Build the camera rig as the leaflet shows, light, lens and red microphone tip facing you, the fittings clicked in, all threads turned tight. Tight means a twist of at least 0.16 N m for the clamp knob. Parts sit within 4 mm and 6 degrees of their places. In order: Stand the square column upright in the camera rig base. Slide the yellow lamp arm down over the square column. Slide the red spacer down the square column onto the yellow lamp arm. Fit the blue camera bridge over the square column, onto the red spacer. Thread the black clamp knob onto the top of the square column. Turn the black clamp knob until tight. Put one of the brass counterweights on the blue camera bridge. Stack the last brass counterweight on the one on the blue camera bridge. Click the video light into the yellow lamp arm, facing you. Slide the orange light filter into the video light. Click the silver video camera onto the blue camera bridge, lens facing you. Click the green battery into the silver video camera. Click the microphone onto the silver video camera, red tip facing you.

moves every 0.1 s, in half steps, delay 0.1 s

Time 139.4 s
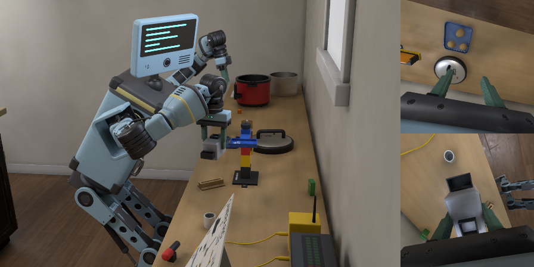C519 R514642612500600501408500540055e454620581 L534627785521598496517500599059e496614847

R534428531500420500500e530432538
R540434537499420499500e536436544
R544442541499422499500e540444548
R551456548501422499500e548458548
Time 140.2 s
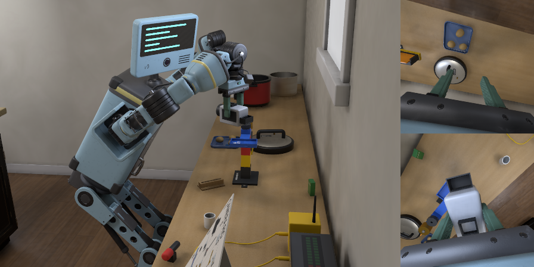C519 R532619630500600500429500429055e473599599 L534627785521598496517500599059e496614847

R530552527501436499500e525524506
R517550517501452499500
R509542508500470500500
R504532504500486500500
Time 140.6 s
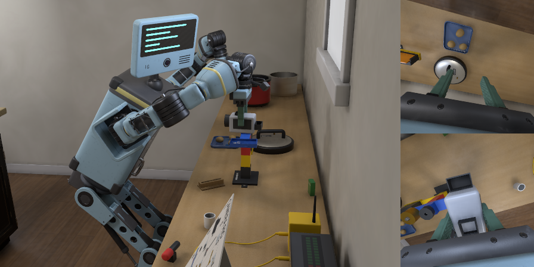C519 R541631638500600500477500403055e479604601 L535627785520598496517500599059e496614847

R501524501
R500514500
R499508499500500500500
hold
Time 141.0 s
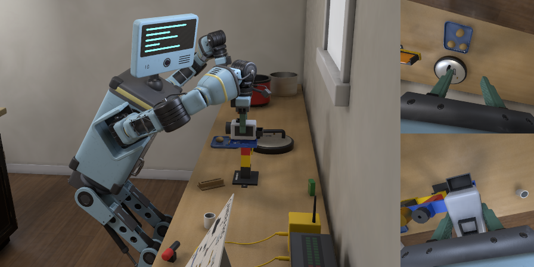C519 R542637638500600500483500401055e480607600 L535627785521598496517500599059e496614847

hold
hold
R501502504494500500500
R501508507490500501500
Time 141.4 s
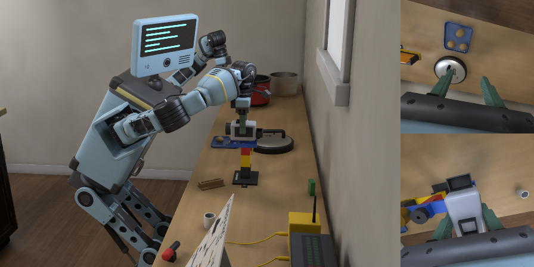C519 R542637638500600500483500401055e479608600 L535627785521598496517500599059e496614847

R500514506493500501500
R501514501497500500500
R501514499
R500512500
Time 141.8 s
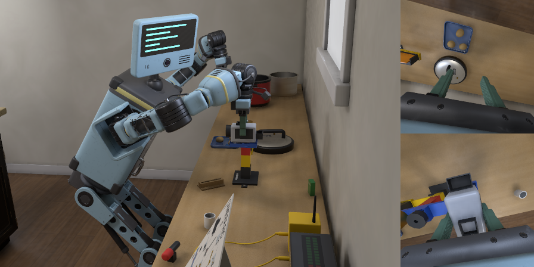C519 R542640639499600495483495402055e481608601 L535627785521598496517500599059e496614847

R500508500
R500504500
hold
hold
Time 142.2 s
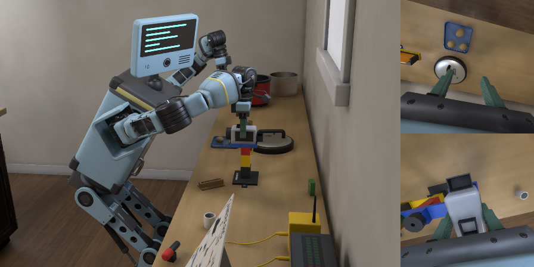C519 R542642639500600495483495402055e481609600 L534627785521598496517500599059e496614847

hold
R499506499506500500500
R499512496510500499500e487508484
R499520496514500497500e486514480
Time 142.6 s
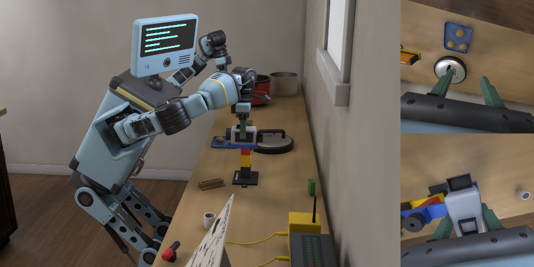C519 R542643639500600496483496401055e480610599 L534627785521598496517500599059e496614847

R500528497514500497500e486518480
R501530499511500500500
R503532503506500500500
R503536506504498501500
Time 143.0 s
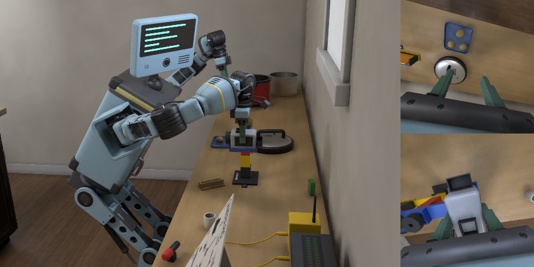C519 R542646637502600507483507402055e477612596 L534627785521598496517500599059e496614847

R503540506503498500500
hold
hold
R504528507499498501500
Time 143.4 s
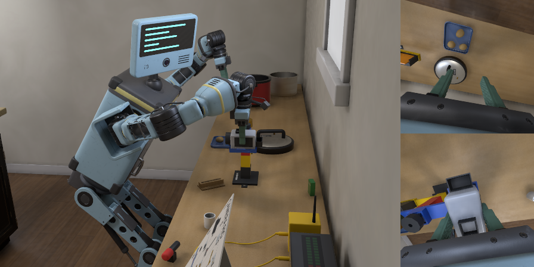C519 R542646637502600508483508402055e477613595 L534627785521598496517500599059e496614847

R503516506497498503500
R503506506494498503500
R503496506493500501500
R503492506490500501500
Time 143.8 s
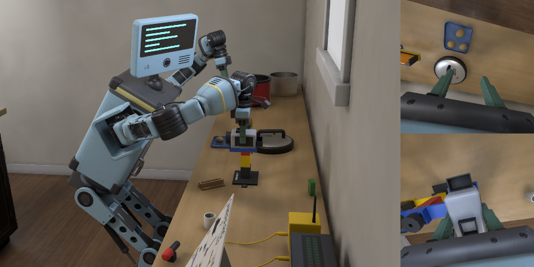C519 R542645637501600506483506402055e477613596 L534627785521598496517500599059e496614847

R501490504490500501500
R501488504490500501500
R501486504490500501500
R500488503493500501500
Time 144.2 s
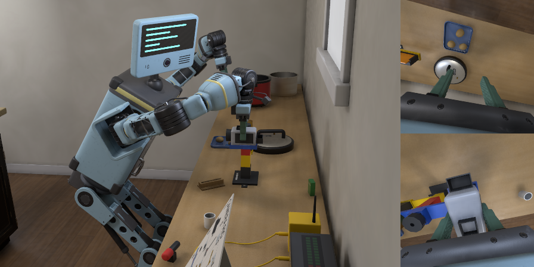C519 R542643639500600498484498401055e480610599 L534627785521598496517500599059e496614847

hold
R500496500499500499500
R500496500
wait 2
R499502499504500499500
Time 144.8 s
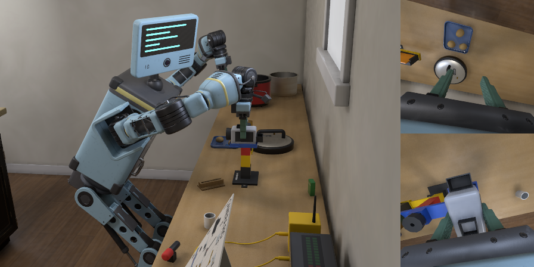C519 R542642639499600495484495401055e481609600 L535627785521598496517500599059e496614847

R500508497507500499514
R500508497507500499500
hold
hold
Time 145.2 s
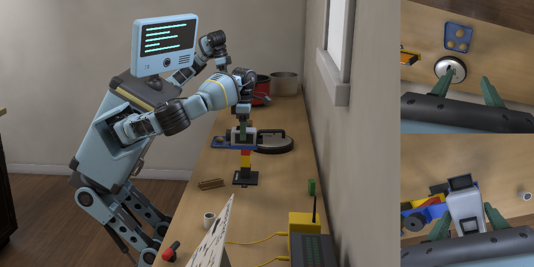C519 R542643638500600498484498401069e480610598 L534627785521598496517500599059e496614847

R499498501
R500486500
R500468500e499478510
R500448500
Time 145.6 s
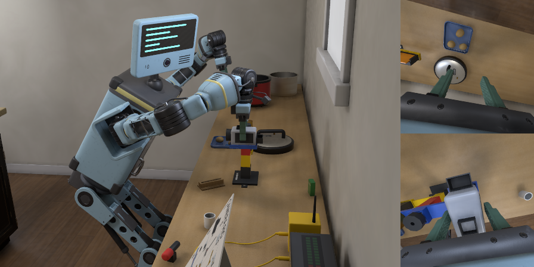C519 R542643638500600499484499401069e480610599 L534627785521598496517500599059e496614847

R501436504500504500485
R511444514500524503500
R521460524501546504500
R526476528501550504500
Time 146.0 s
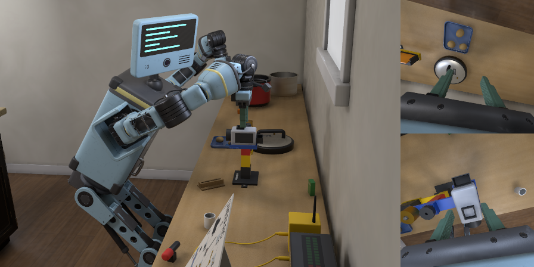C519 R543630640500600499476499403054e481604603 L534627785521598496517500599059e496614847

R523484525501544504500e519480535
R517490517500530503500
R510492510500518500500
R506498506
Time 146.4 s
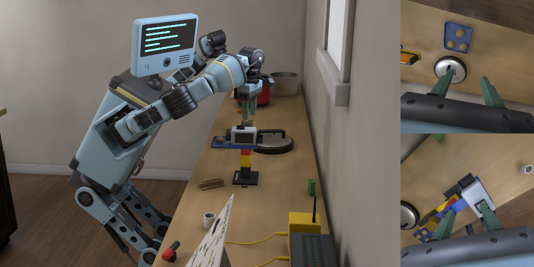C519 R548626645497600501447499415054e486600611 L534627785521598496517500599059e496614847

R503498503500502500500
R500500500
hold
hold
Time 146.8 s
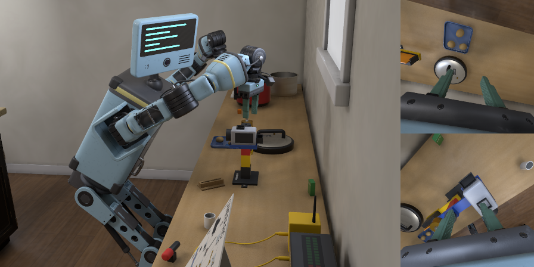C519 R549625646496600501443499418054e486599612 L534627785521598496517500599059e496614847

B501497500
B504492500
B506487500
B509482500
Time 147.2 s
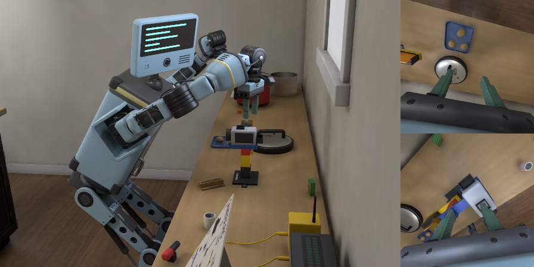C519 R549625644497600501444499417054e487599611 L535627783521598496517500599059e497614846

B511477500
B513473500
B514469500
B516467501
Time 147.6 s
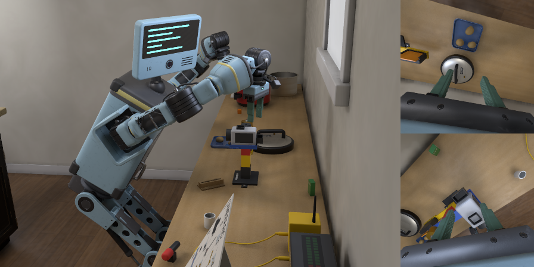C519 R552625632497600501444499417054e490599600 L538627772521598496517500599059e500614836

B517465501
B517464500
B517464500
B516465500
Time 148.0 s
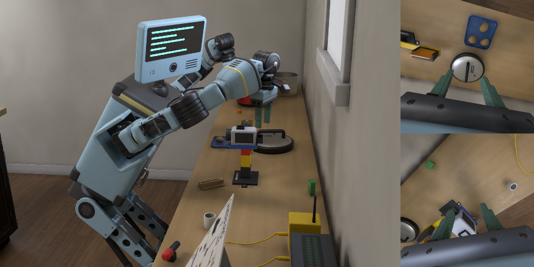C519 R556626618496600501444499417054e494599584 L542627758521598496517500599059e504614819

B516466500
B515469500
B514472501
B512476501
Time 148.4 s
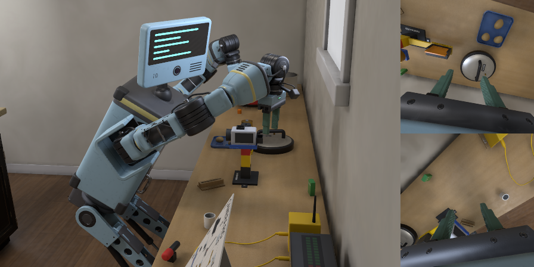C519 R561626600496600501444499417054e499599568 L547627740521598497517500599059e508614804

B509480500
B507484500
B505489500
hold
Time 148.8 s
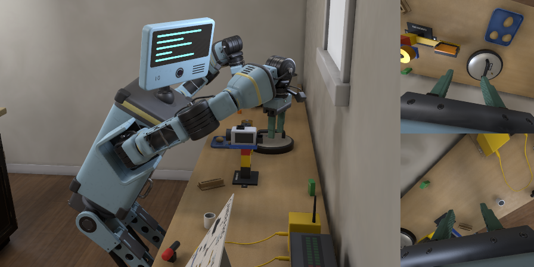C519 R564626591497600501444499417054e502599559 L549627731521598497517500599059e511614794

hold
R499498504500500500500
hold
hold
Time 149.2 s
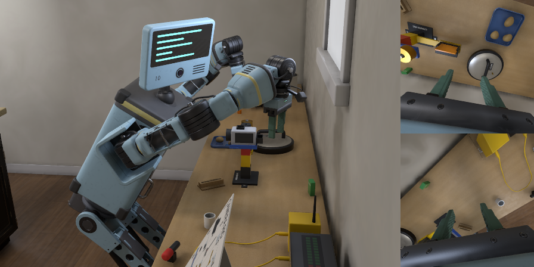C519 R564625592497600501444499417054e502599558 L549627731521598496517500599059e511614793

hold
hold
hold
R508512508501512501500
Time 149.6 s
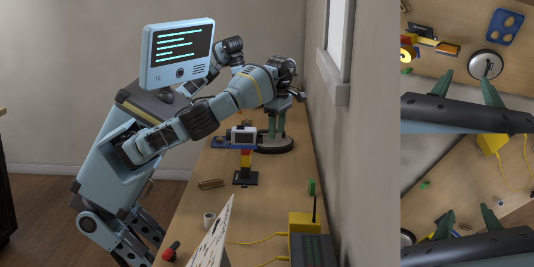C519 R564626591496600501444499417054e502599557 L550627731521598496517500599059e511614793

R518526518501526501500
R528536528503544503500
R533540535504558504500
R537548540504568504500e523510525
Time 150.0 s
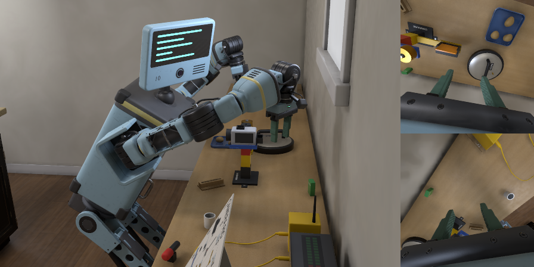C519 R568630595496600503429499430054e505601560 L550627731521598496517500599059e511614793

R541550541506576503500
R544550544507578501500
R544550544507578501500
R544550544507578499500e518512521
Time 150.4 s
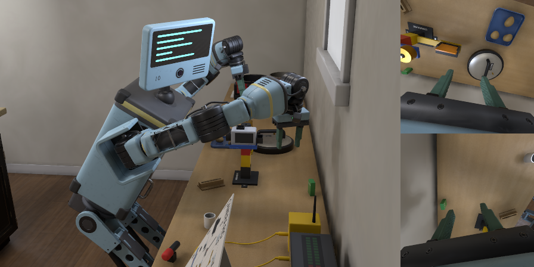C519 R577642605497599511401499484054e510605565 L550627731521598496517500599059e511614793

R545548545507578499500
R547546544506578497500
R548548542506578497500
R548548542507576496500e517510531
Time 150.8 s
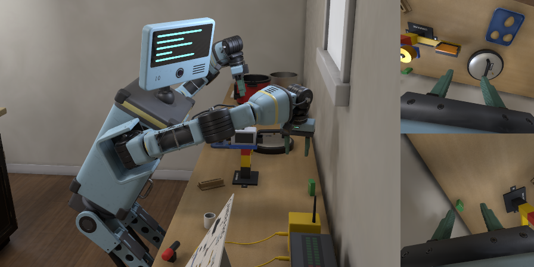C519 R586652613505599514406499535054e515608571 L550627731521598496517500599059e511614793

R547548541506576494500
R547546541504578493500
R544548538504578493500
R538548533503572494500
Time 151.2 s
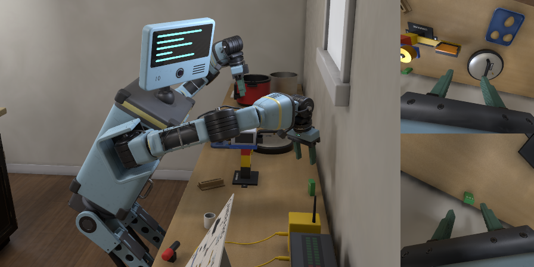C519 R598664624518598511447500585054e519611579 L550627731521598496517500599059e511614793

R533548524503564494500e516510544
R523542517500550494500
R514536508499536496500
R506530503501518499500
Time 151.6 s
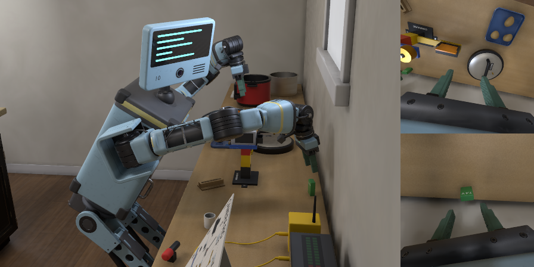C519 R604672628525597504485500599054e523614588 L550627731521598496517500599059e511614793

R501524501501506499500
R500516497
R499508499
R500502500
